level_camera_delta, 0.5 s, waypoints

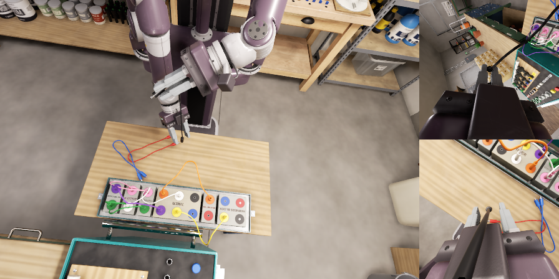R -32 743 346, 26 83 -50, -80 -10 -60, 44. L -63 379 288, -85 43 -30, 53 75 -40, 11. Base. Camera 873, 10 90 42, 99 -11 0

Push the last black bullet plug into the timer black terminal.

R500497500499500500456 L502502500500500500489 B500500500
